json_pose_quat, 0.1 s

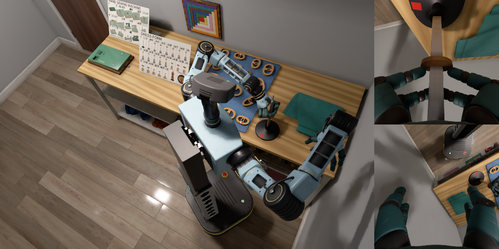R 333 -342 491, 0 0 -100, 0 100 0, 112, tips 19 -66 131, 19 66 131, -19 66 131, -19 -66 131. L 427 17 194, 21 -68 -70, 95 30 0, 32, tips 19 24 110, 19 -24 110, -19 -6 106, -19 6 106. Base. Camera -192 -544 1504, 13 51 -85, 86 -48 -16
{"right": {"position": [0.333, -0.342, 0.491], "rotation": [0.001, 0.001, -1.000, -0.001], "gripper": 0.112, "thumb": [0.019, -0.066, 0.131], "index": [0.019, 0.066, 0.131], "middle": [-0.019, 0.066, 0.131], "ring": [-0.019, -0.066, 0.131]}, "left": {"position": [0.427, 0.017, 0.194], "rotation": [0.310, 0.544, 0.745, -0.228], "gripper": 0.032, "thumb": [0.019, 0.024, 0.110], "index": [0.019, -0.024, 0.110], "middle": [-0.019, -0.006, 0.106], "ring": [-0.019, 0.006, 0.106]}, "base": [0.000, 0.000, 0.000]}

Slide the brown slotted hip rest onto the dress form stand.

{"right": {"position": [0.332, -0.342, 0.491]}, "left": {"position": [0.426, 0.018, 0.139], "rotation": [0.310, 0.545, 0.746, -0.226], "gripper": 0.017, "thumb": [0.019, 0.016, 0.105], "index": [0.019, -0.011, 0.102], "middle": [-0.019, -0.001, 0.102], "ring": [-0.019, 0.001, 0.102]}}
